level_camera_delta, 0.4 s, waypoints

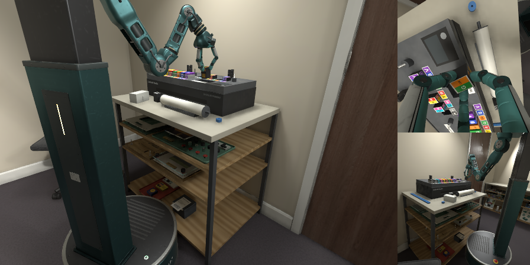R 34 101 1075, 8 99 8, -99 7 9, 29, tips 0 -24 152, 19 11 152, -20 12 152. Base. Camera 1107, 1 38 92, 100 -2 0

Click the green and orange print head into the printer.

R578487618505516509485t500517493i483490491m520487489 B500500500
